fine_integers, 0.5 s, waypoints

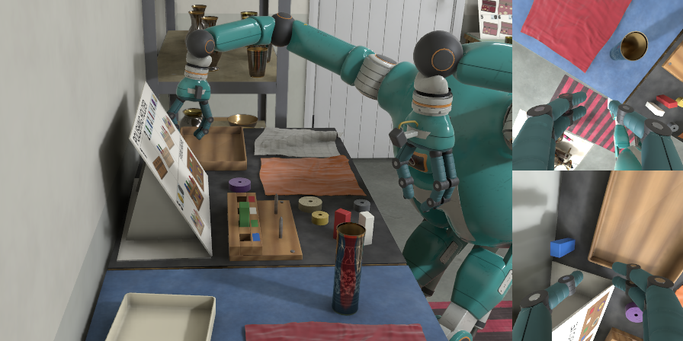R 544 -465 107, 18 -1 -98, -97 18 -18, 41, tips 0 -30 146, 12 29 147, -12 29 147. L 517 320 225, 0 0 -100, 0 -100 0, 31, tips 0 25 145, 12 -24 147, -12 -24 147. Base. Camera 1267 964 661, -51 -77 -38, -84 55 1
54361,-46500,10701,-19282,23054,-1845,4128,0,-2958,14585,1152,2881,14659,-1151,2880,14684,51745,31975,22492,31413,4,20,3119,0,2458,14532,1152,-2371,14679,-1151,-2371,14679,0,0,0

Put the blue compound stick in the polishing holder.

63026,-51503,10228,-15038,24020,-1442,4216,0,-2974,14585,1151,2820,14656,-1151,2900,14683,51757,31988,22452,31412,2,7,3163,0,2523,14558,1152,-2408,14688,-1151,-2408,14688,7,6,-1
